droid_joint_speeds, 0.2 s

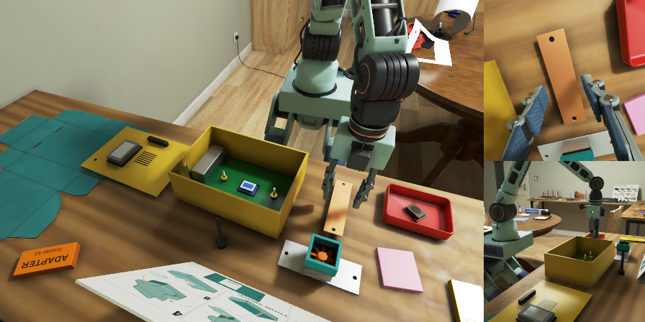R joints -5 23 13 104 -7 53 26, 484 130 58, 0 0 -100, 7 100 0, 52. Torso joints 228. Base. Camera 905 56 545, -66 -25 -71, -32 95 -4

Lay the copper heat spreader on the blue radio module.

[-0.02, 0.12, -0.03, 0.08, -0.04, -0.21, 0.03, 0.62, 0.001, 0.000, 0.000, 0.00]
